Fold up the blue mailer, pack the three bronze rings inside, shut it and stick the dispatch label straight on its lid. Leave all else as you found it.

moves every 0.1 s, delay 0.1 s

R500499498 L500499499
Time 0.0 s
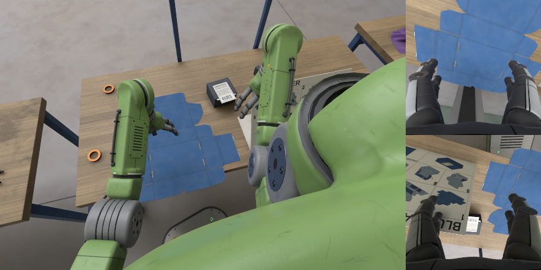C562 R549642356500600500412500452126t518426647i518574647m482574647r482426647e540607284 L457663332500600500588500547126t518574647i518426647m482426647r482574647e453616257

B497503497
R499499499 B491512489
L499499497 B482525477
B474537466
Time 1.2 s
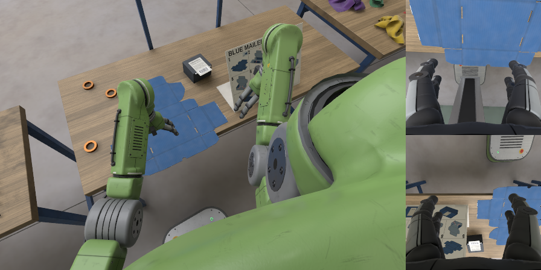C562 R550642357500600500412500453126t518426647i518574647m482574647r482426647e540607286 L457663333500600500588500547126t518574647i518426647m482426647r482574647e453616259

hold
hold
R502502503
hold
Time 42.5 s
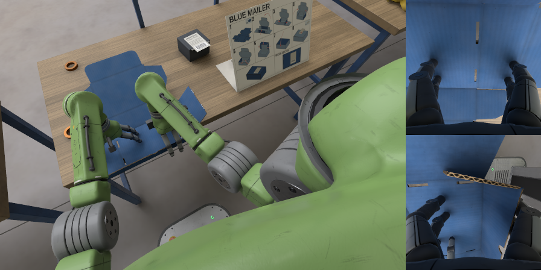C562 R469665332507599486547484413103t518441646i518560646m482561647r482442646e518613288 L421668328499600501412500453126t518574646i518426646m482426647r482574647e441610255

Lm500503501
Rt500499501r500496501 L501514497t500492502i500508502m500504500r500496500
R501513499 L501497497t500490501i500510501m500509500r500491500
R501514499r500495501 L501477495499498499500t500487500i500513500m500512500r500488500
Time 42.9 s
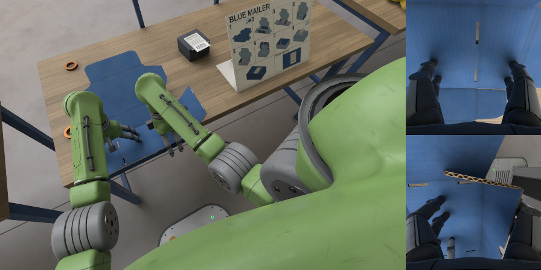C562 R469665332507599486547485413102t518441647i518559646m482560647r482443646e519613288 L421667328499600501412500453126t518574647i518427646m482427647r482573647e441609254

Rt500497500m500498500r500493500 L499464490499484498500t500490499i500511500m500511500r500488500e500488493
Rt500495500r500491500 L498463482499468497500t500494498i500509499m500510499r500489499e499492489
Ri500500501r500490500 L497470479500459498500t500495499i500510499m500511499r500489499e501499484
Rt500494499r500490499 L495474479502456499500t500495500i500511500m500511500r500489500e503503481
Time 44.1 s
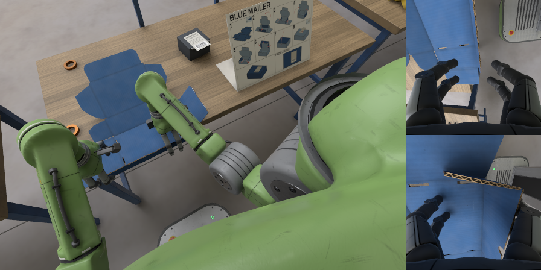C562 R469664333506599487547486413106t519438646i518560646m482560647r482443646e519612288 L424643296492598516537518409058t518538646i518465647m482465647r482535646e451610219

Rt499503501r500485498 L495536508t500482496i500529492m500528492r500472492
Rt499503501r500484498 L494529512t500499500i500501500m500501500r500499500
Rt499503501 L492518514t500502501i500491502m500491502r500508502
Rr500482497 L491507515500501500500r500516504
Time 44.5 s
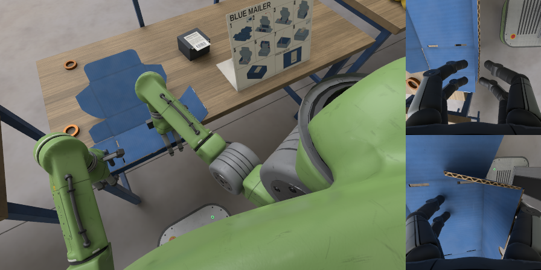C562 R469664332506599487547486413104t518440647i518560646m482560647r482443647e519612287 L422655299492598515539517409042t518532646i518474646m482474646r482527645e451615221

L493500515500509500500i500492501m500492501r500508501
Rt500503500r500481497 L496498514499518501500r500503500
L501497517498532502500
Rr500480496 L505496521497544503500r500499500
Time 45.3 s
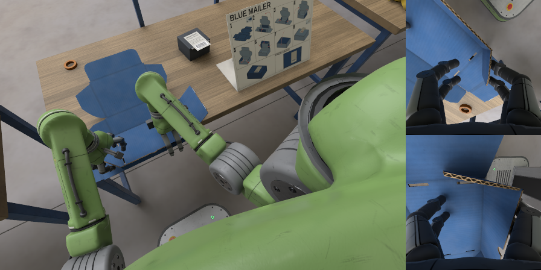C562 R469664332506599487547486413102t518442647i518560646m482560647r482442647e519612287 L427652313502599514446513417053t518535647i518466647m482466647r482535647e446615235

Rt500498500 L521497515500540497500r500497500
L521497513501527495500
L521498510501517493500t500496499r500500499
Rr500487497 L521500508500511493500r500501500
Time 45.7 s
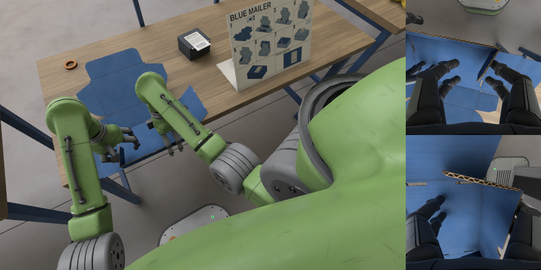C562 R469664332506599487547486413104t519440647i518560646m482560647r482435646e520613287 L435650317512599512417516446055t518537647i518466647m482466647r482533647e446614239

R502514499r500488497 L520502505500507494500t501495499
Rr500489497 L514500502
Rr500490497e495499506 L497483500500497501500e499498503
Rr500491498 L478465502500494504500
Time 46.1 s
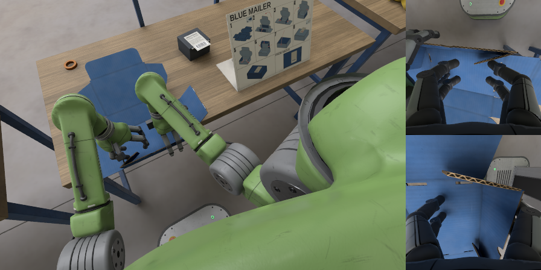C562 R469664332506599488547486413105t519440646i518560646m482560647r482435646e520613287 L441648318518598511415521452051t519532646i518466647m482466647r482534647e446613241

Rr500492498 L463462507504498502500t500499500
Rr500493499 L454474511508505497500t499501500
Rr500494499 L444492519515516492500t499502501
Rr500495499 L436507525521524488500
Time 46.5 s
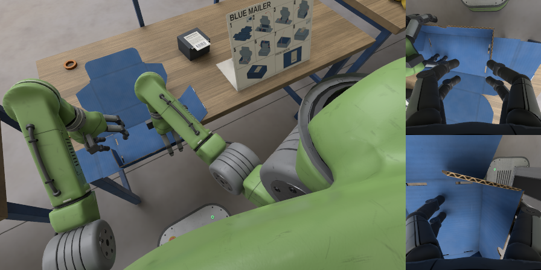C562 R469663332506599488547486413105t519440646i518560646m482560647r482435646e519612287 L427636321520596519414526457050t519532646i518466647m482466647r482534647e442608245

Rr500496500 L431514529525528485500
Rt500501501r500497500 L431516529526528485500e443495526
Rr500498500e495497506 L438520527524525487500e443487526
Rr500498500 L451527524520521490500
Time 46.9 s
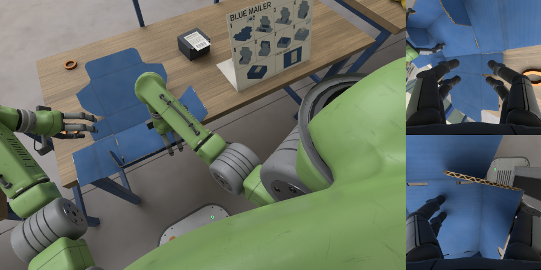C562 R469664332506599488547486413104t519441647i518560646m482560647r482436646e520613287 L401641332550579535414552505052t518534647i518466647m482466647r482534647e423610254

Rr500498500e495498506 L473539518513513494500e467497518
Rt499499500r500499500 L495546513506505498500
Rt499498500 L513536513
Rt499497500i500499501r500499500 L521517516
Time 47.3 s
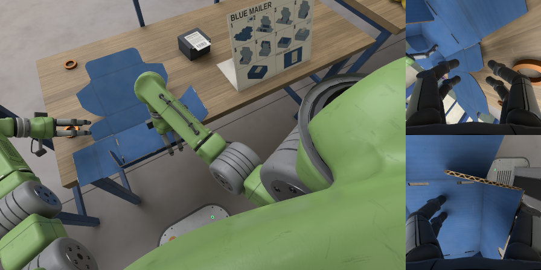C562 R470663332506599488547486413103t518442647i518560646m482560647r482437646e520611287 L393657340563568537422557527052t518534647i518466647m482466647r482534647e409608263

Rr500500501 L522505516
Rt499497500 L521501512499499501500
Rr500501501 L516492501496497502500
Rt499496500r500502501 L514484489492495504500
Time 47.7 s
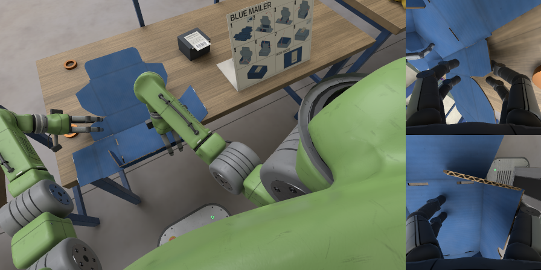C562 R469663332507599488547486413103t518442647i518561647m482560647r482437646e520611287 L400657344561570537421556526052t518534647i518466647m482466647r482534647e413610264

L516481482485492508500t500500499
Rr500503501 L520484482480489511500
Rt499495500r500503502 L524487485478485513500
Rr500504502 L528490489478483514500
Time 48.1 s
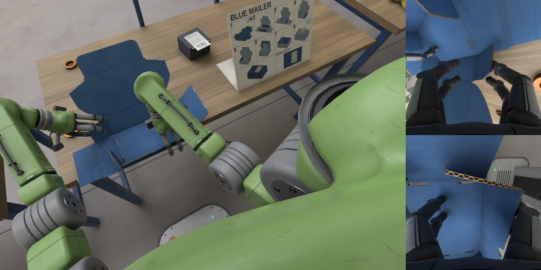C562 R469663332507599488547486413103t518442647i518560647m482560647r482437646e520611287 L407651337547584528412548503053t518535647i518466647m482466647r482534647e422610259

Rr500505502 L532494497479481515500t501498500
Rt499494500i500498500 L532496506482481514500
Rr500506502 L529497513487483510500
Rr500507502 L525498518492487505500t500498500
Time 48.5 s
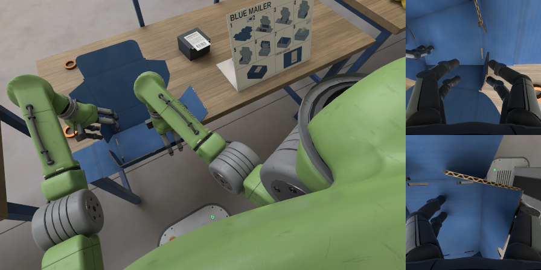C562 R469663332506599488547486413102t518441647i518559647m482560647r482437646e519611287 L418648336523597513409526469053t519535647i518466647m482466647r482534647e433607259

L521501522496490501500
Rt499493499i500500499r500508502 L518504523499493499500t499500500
L513507522500496498500r500497499
Rr500509502 L509508518500498499500t500501500r500496499
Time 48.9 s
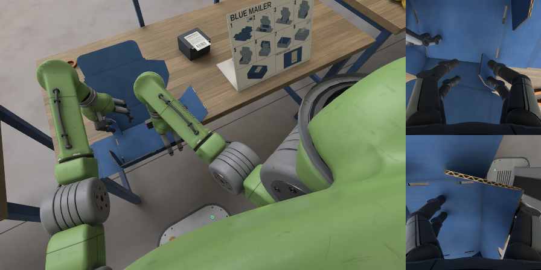C562 R469663332506599488547486413102t518441647i518559646m482560647r482437646e520611287 L427649345519598511414522455051t518533647i518466647m482466647r482536647e437604267

Ri500501500 L504506511
Rt499492499r500510502
Rr500510502 Lr500497500
Rr500511502
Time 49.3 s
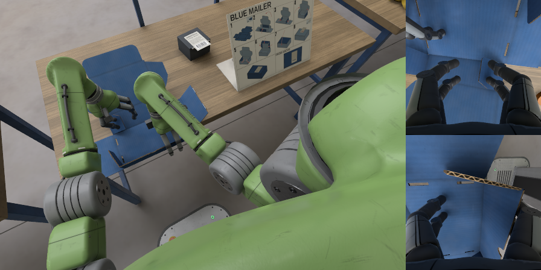C562 R469663332506599488547486413102t518442647i518560646m482560647r482437646e520611287 L428650347519598511414522454052t519534647i518466647m482466647r482534646e437604268

Rt499491498i500500501
Rr500512502
Rt499490498 L501501502
Rt500495499r500513503 L501501503r500499500
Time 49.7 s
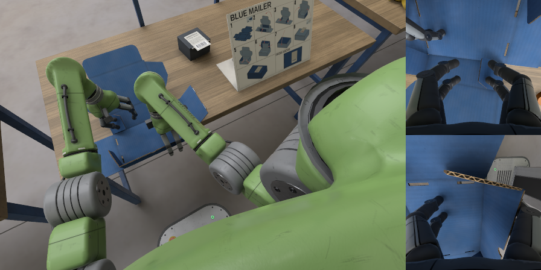C562 R469664332506599488547486413110t518435646i518561647m482560647r482438646e520611287 L428650347519597511414522454052t519534647i518466647m482466647r482533646e437604268

Rt500499500i500498500
Rt501501500
Rt501502501i500498500
Rt501504501r500513503
Rt501505501 L497498497500501500500
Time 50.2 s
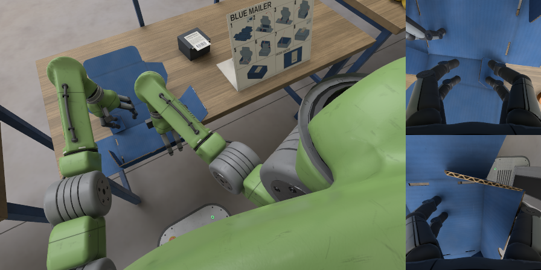C562 R469664332506599487547486413111t518434645i518560646m482560647r482439646e520611287 L428651348520597511414522454052t519534647i518466647m482466647r482533646e437604268

Rt501506501r500513503 L490494489500504500500
Rt501507502r500513504 L483492482501507501500r500501500
Rt500507502 L478495478501508502500r500501500
Rt500508502 L476499478503510499500
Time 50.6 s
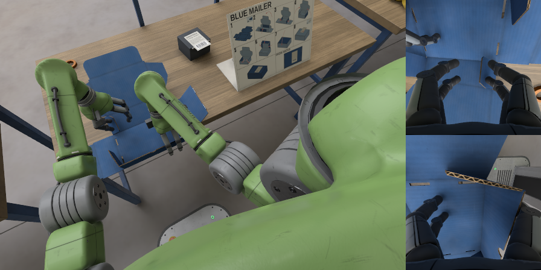C562 R469663332506599487547486413107t519437646i518560646m482560647r482440646e520611287 L422648341519598511410522462052t519534647i518466647m482466647r482533646e436604264

Rt500507501 L474501483507514494500
Rt500507501i500499501r500513503 L478491489508513492500
L488471495505508495500
L492465488503501493500
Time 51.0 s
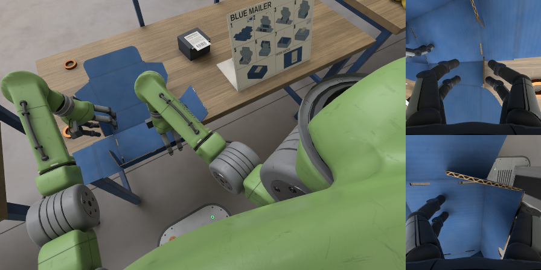C562 R469663333506599488547486413103t519441647i518560647m482560647r482440647e520611287 L414644336529594515408532479052t519534647i518466647m482466647r482533646e431603261

L486484466504495483500e488493476
Ri500498500e495503505 L478508446505492474500e487506461
L475517439507490472500e489510458
Rt499503500 L476519438508489473500
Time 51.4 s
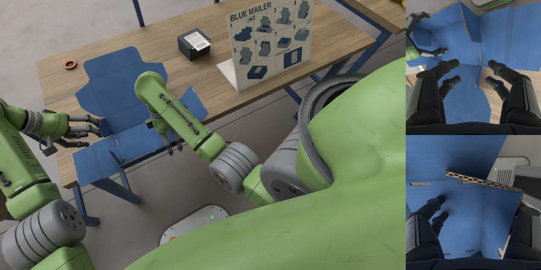C562 R469664333506599488547486413101t519442647i518559647m482560647r482439647e520613287 L407642319553581526423559474052t519534647i518466647m482466647r482533646e427603248

L477520437510488473500
Rt499501500 L477523437513486473500
L477524439517484474500
Rt500499500r500514502 L480530444519483475500
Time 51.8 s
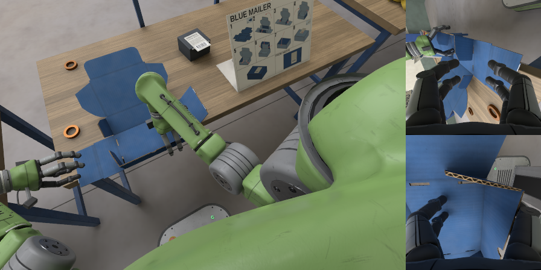C562 R469664333505599487547486413100t518443647i518559647m482560647r482439647e520613287 L397650294570550551456587477052t519534647i518466647m482466647r482533646e423606234

Rt500498500i500501500e495499505 L485541450520483478500e484522477
L496553462518485482500
Rt500497500 L512564477514489486500
L525566494508494489500
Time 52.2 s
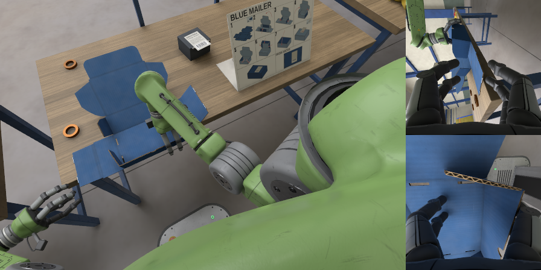C562 R469663333506599488546486412101t518443647i518560647m482560647r482439646e520612287 L395668279566514574485599495052t519534647i518466647m482466647r482533646e418617226

Rt500496500r500515503 L529562510503499492500
L520546521499502495500
Rt501495499r500516503 L503524527496502496500
L491501524496502498500
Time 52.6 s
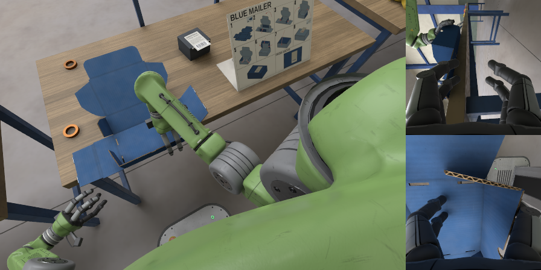C562 R469663333506599488546486413102t518442647i518560647m482560647r482438646e520612287 L402686285568505574495600498052t519534647i518466647m482466647r482533646e413628229

Rt501495499 L490482513496502500500e503495505
Rr500516503 L496469504497501502500
Rt500501501 L502460501497502503500
Rt499502501 L508457503497504503500
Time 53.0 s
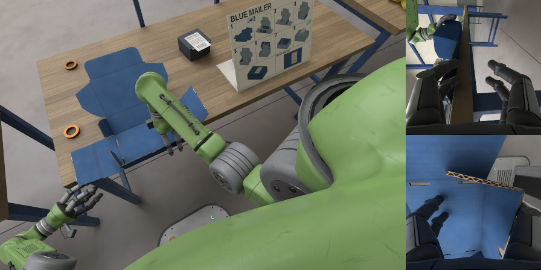C562 R469664333505599487546486412107t519438646i518560647m482560647r482440646e520612287 L400677288569510572493600493052t519534647i518466647m482467647r482533646e418626230

Rt499503501r500516503 L512456507497506503500
L517461511498508503500m500499500
Rt499504501 L522466517498511503500
L524473522498512502500m500498500
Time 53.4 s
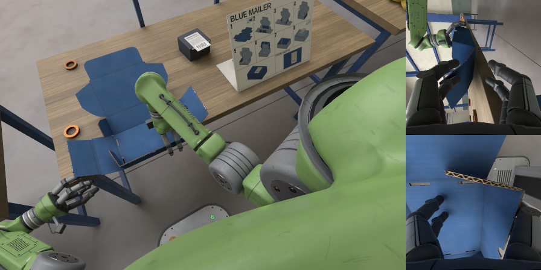C562 R469664333506599488546486413106t518439646i518560647m482560647r482440646e520612287 L406661292576517563487599490052t519534647i518466647m482467647r482533646e425618231

Ri500499500 L524480527499511500500e500487514
Rt500503500e496503505 L523486528501510499500
Rt500503500 L522490526502508497500
Rt500503500 L523492522502506497500
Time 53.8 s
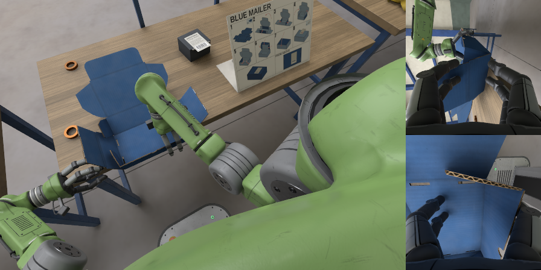C562 R469664333506599488546487412104t518440646i518560647m482560647r482440646e520613287 L416654302584516552486599492052t519534647i518466647m482466646r482533646e426615236

L526489520502504497500m500498501
Rr500517503 L524489516501503499500
L517491510500501500500m500497501
L503497502499499501500
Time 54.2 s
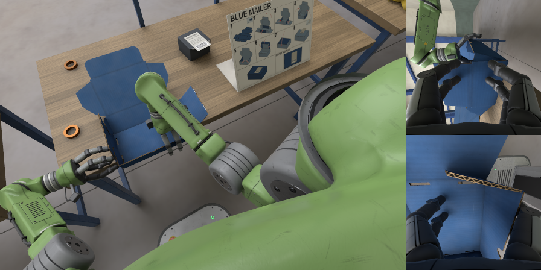C562 R469664333505599488546486412103t518441646i518560647m482560647r482439646e520613287 L425651308587513547488599494050t519534647i518468646m482466647r482533646e429615237

Rt500501501r500518503 L485507493499497500500i500497500
L472513483499495500500i500497500
L467514473499493502500i500499500
L467516466498490503500i500501500m500501500
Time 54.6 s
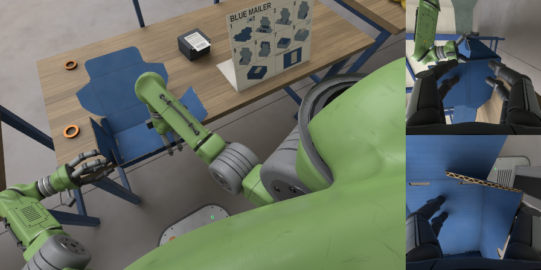C562 R469664333506599488547486413103t518441647i518560647m482560647r482439646e520613287 L418653304585514551488599493054t519534647i518464647m482464647r482533646e427615237

Rr500518503 L468522463499487501500i500501500
Rr500518503 L472522467500488500500
Rt501500500 L478513477500493500500i500501500
L477496484496497502500m500501499
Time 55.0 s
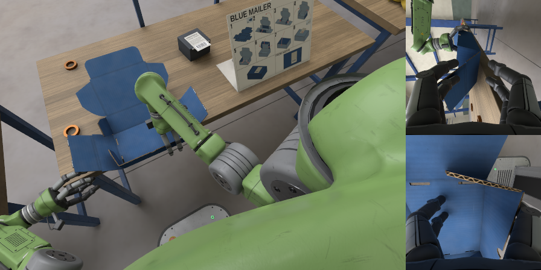C562 R469664333506599488547487413103t518441647i518560647m482560647r482439646e520613287 L405661290575515564488599490053t519534647i518465647m482465647r482533646e423616231

Rr500519503 L464475486489497506500
Rt500499500 L462458497484499511500
L477449523484506516500
L495448547484513519500
